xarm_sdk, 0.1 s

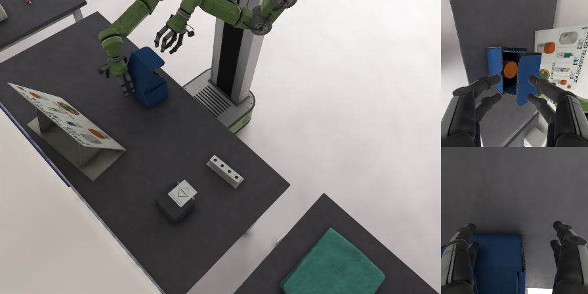R 624 -69 76, 7 6 -100, -1 -100 -6, 126, tips 18 -74 147, 18 74 147, -18 74 146, -18 -74 146. L 418 16 234, 67 -1 -74, 74 -1 67, 45, tips 19 31 146, 18 -30 146, -18 -30 146, -18 31 147. Base. Camera 1060 875 1372, -38 -27 -89, -71 70 9
right.set_servo_cartesian([624.5, -69.4, 76.1, -176.7, -4.1, -0.9])
right.set_gripper_position(850)
right.move_thumb(17.9, -74.0, 146.9)
right.move_index(18.4, 74.1, 146.6)
right.move_middle(-18.4, 74.0, 146.3)
right.move_ring(-18.4, -74.0, 146.3)
left.set_servo_cartesian([418.4, 16.3, 233.6, 138.0, -0.1, 89.2])
left.set_gripper_position(303)
left.move_thumb(18.7, 30.6, 146.5)
left.move_index(18.4, -30.4, 146.4)
left.move_middle(-18.4, -30.5, 146.3)
left.move_ring(-18.4, 30.8, 146.7)
base.move(0.0, 0.0, 0.0)

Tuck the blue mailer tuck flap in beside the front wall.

right.set_servo_cartesian([624.6, -69.7, 76.0, -176.6, -4.1, -0.9])
right.move_thumb(18.0, -73.3, 147.0)
right.move_index(18.4, 74.4, 146.4)
right.move_ring(-18.4, -73.9, 146.1)
left.set_servo_cartesian([453.2, 16.5, 243.4, 138.0, -0.1, 89.2])
left.move_thumb(18.8, 30.7, 146.5)
left.move_index(18.4, -30.6, 146.5)
left.move_middle(-18.4, -30.5, 146.2)
left.move_ring(-18.4, 30.7, 146.8)
